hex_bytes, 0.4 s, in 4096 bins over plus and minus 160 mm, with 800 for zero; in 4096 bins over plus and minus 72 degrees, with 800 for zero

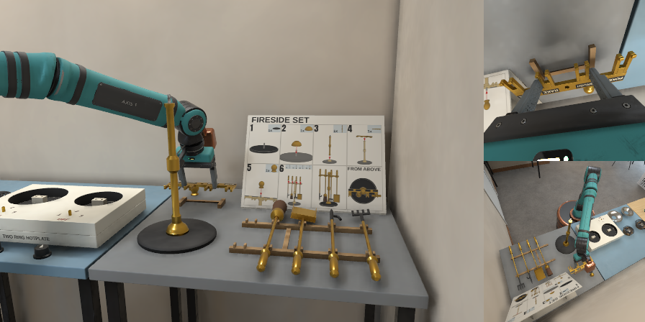R -138 352 1206, 7 94 33, -98 0 19, 86. Base. Camera 425, 0 23 97, 100 2 0

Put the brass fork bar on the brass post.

7FA7FB7A08048057FF4F4800800800
